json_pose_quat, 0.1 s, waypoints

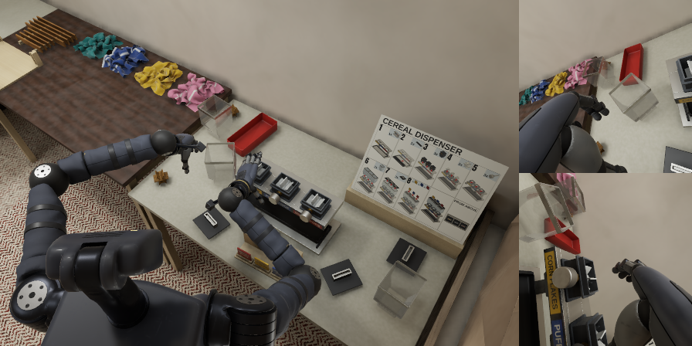R 627 -164 248, 40 -50 -77, 92 27 30, 96, tips 15 -30 112, 21 124 112, 4 124 113, -12 125 110, -30 121 88. L 651 69 308, 0 1 -100, -100 3 0, 77, tips 15 -1 124, 24 -92 126, 6 -93 126, -10 -40 66, -22 -39 59. Base. Camera -195 -320 1337, 61 11 -78, 12 -99 -5
{"right": {"position": [0.627, -0.164, 0.248], "rotation": [0.331, 0.599, 0.726, -0.069], "gripper": 0.096, "thumb": [0.015, -0.030, 0.112], "index": [0.021, 0.124, 0.112], "middle": [0.004, 0.124, 0.113], "ring": [-0.012, 0.125, 0.110], "little": [-0.030, 0.121, 0.088]}, "left": {"position": [0.651, 0.069, 0.308], "rotation": [0.003, -0.695, 0.719, 0.000], "gripper": 0.077, "thumb": [0.015, -0.001, 0.124], "index": [0.024, -0.092, 0.126], "middle": [0.006, -0.093, 0.126], "ring": [-0.010, -0.040, 0.066], "little": [-0.022, -0.039, 0.059]}, "base": [0.000, 0.000, 0.000]}

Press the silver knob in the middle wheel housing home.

{"right": {"position": [0.628, -0.189, 0.266], "rotation": [0.245, 0.702, 0.668, -0.036]}, "left": {"middle": [0.006, -0.093, 0.125], "ring": [-0.010, -0.041, 0.065], "little": [-0.021, -0.039, 0.059]}, "base": [0.000, 0.000, 0.001]}
